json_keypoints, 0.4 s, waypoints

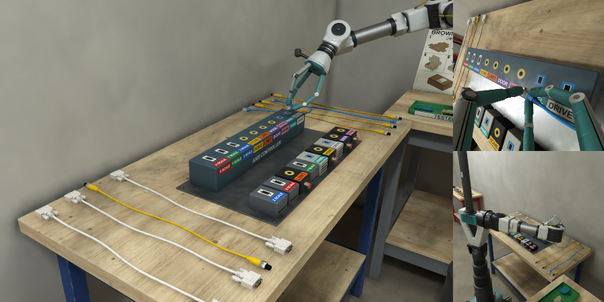R 536 -355 119, 47 52 -71, -48 -52 -71, 11, tips 0 -16 200, 8 4 200, -9 6 201. Base. Camera 534 947 532, 15 -90 -41, -99 -17 0
{"arm": {"points": [478.9, -417.8, 204.2, 543.3, -347.0, 130.1, 528.4, -363.4, 108.1], "thumb": [0.0, -15.8, 199.8], "index": [8.0, 4.2, 200.1], "middle": [-9.4, 6.0, 201.3]}, "base": [0.0, 0.0, 0.000]}

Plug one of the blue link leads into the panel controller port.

{"arm": {"points": [480.7, -416.8, 212.1, 545.2, -345.5, 138.2, 528.0, -364.4, 113.5], "thumb": [0.0, -16.0, 199.8], "index": [-13.0, 4.9, 192.8], "middle": [13.2, 1.0, 192.3]}, "base": [0.0, 0.1, 0.000]}
